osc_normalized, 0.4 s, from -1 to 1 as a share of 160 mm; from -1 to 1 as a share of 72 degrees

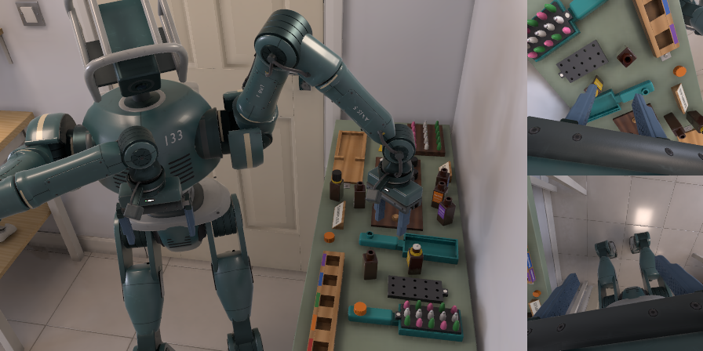R 288 20 242, 0 0 -100, 0 -100 0, 110. L 259 503 156, 0 0 -100, -87 -49 0, 52. Base. Camera 1060 186 952, -79 5 -61, 12 99 -7

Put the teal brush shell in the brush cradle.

[0.000, 0.000, 0.000, 0.000, 0.000, 0.000, -1.00, -0.268, 0.126, -0.303, -0.001, 0.000, -0.400, 0.19, 0.000, 0.000, 0.000]
